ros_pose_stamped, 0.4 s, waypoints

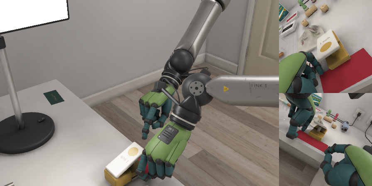R 674 -27 5, 15 36 -92, 81 49 32, 0, tips 33 78 95, 29 110 121, 5 40 64, -10 38 59, -22 38 55. L 709 127 2, 1 -1 -100, -86 -51 0, 25, tips 16 -19 107, 16 -75 107, 6 -44 68, -10 -41 61, -21 -40 55. Camera 845 637 531, -16 -85 -50, -98 19 -2
right_pose: {position: {x: 0.6742, y: -0.0273, z: 0.0055}, orientation: {x: -0.466, y: -0.863, z: -0.195, w: 0.019}}
right_gripper: {position: 0.0000}
right_thumb: {thumb_x: 0.0328, thumb_y: 0.0780, thumb_z: 0.0947}
right_index: {index_x: 0.0292, index_y: 0.1098, index_z: 0.1212}
right_middle: {middle_x: 0.0054, middle_y: 0.0401, middle_z: 0.0642}
right_ring: {ring_x: -0.0101, ring_y: 0.0378, ring_z: 0.0589}
right_little: {little_x: -0.0218, little_y: 0.0377, little_z: 0.0549}
left_pose: {position: {x: 0.7094, y: 0.1272, z: 0.0024}, orientation: {x: 0.870, y: -0.494, z: 0.006, w: 0.003}}
left_gripper: {position: 0.0251}
left_thumb: {thumb_x: 0.0162, thumb_y: -0.0189, thumb_z: 0.1067}
left_index: {index_x: 0.0165, index_y: -0.0745, index_z: 0.1075}
left_middle: {middle_x: 0.0063, middle_y: -0.0435, middle_z: 0.0684}
left_ring: {ring_x: -0.0096, ring_y: -0.0411, ring_z: 0.0605}
left_little: {little_x: -0.0212, little_y: -0.0400, little_z: 0.0552}

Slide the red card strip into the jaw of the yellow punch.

right_pose: {position: {x: 0.6743, y: -0.0273, z: 0.0054}, orientation: {x: -0.465, y: -0.863, z: -0.196, w: 0.019}}
right_thumb: {thumb_x: 0.0331, thumb_y: 0.0779, thumb_z: 0.0947}
right_index: {index_x: 0.0290, index_y: 0.1089, index_z: 0.1216}
right_middle: {middle_x: 0.0054, middle_y: 0.0401, middle_z: 0.0641}
right_ring: {ring_x: -0.0101, ring_y: 0.0370, ring_z: 0.0595}
right_little: {little_x: -0.0215, little_y: 0.0377, little_z: 0.0547}
left_pose: {position: {x: 0.7256, y: 0.1367, z: 0.0021}, orientation: {x: 0.869, y: -0.494, z: 0.006, w: 0.004}}
left_gripper: {position: 0.0100}
left_thumb: {thumb_x: 0.0161, thumb_y: -0.0215, thumb_z: 0.1060}
left_index: {index_x: 0.0170, index_y: -0.0706, index_z: 0.1065}
left_middle: {middle_x: 0.0062, middle_y: -0.0435, middle_z: 0.0691}
left_ring: {ring_x: -0.0097, ring_y: -0.0405, ring_z: 0.0609}
left_little: {little_x: -0.0208, little_y: -0.0400, little_z: 0.0553}
